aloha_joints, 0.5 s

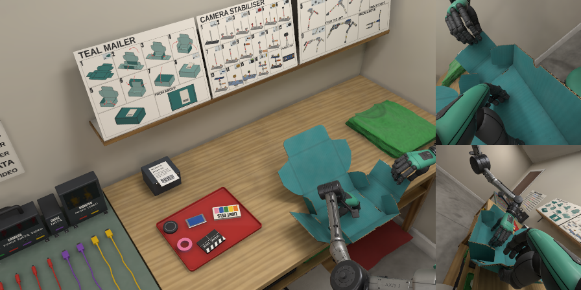R joints 13 57 -17 105 111 -57 -69, 441 -192 962, 19 39 -90, 22 88 43, 26, tips 14 25 125, 21 67 125, 4 67 126, -12 68 122, -28 69 109. L joints 48 23 -53 76 77 -71 -58, 488 25 858, 1 1 -100, 4 100 1, 84, tips 15 3 124, 21 -96 126, 4 -97 125, -12 -97 122, -27 -94 107. Torso joints 320. Base. Camera -29 888 2019, 63 -40 -66, -55 -83 -2
[0.844, 0.402, -0.929, 1.328, 1.349, -1.247, -1.020, 0.88, 0.015, 0.003, 0.124, 0.021, -0.096, 0.126, 0.004, -0.097, 0.125, -0.012, -0.097, 0.122, -0.027, -0.094, 0.107, 0.233, 1.000, -0.291, 1.835, 1.937, -1.003, -1.206, 0.27, 0.014, 0.025, 0.125, 0.021, 0.067, 0.125, 0.004, 0.067, 0.126, -0.012, 0.068, 0.122, -0.028, 0.069, 0.109, 0.320, 0.000, 0.000, 0.000]

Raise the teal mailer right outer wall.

[0.849, 0.393, -0.941, 1.313, 1.337, -1.252, -1.015, 0.90, 0.015, 0.003, 0.125, 0.021, -0.097, 0.126, 0.003, -0.100, 0.126, -0.012, -0.096, 0.122, -0.028, -0.097, 0.106, 0.629, 0.847, -0.602, 1.905, 1.584, -1.164, -0.838, 0.24, 0.015, 0.029, 0.124, 0.021, 0.066, 0.125, 0.004, 0.067, 0.125, -0.013, 0.068, 0.122, -0.028, 0.069, 0.109, 0.320, 0.000, 0.000, 0.000]
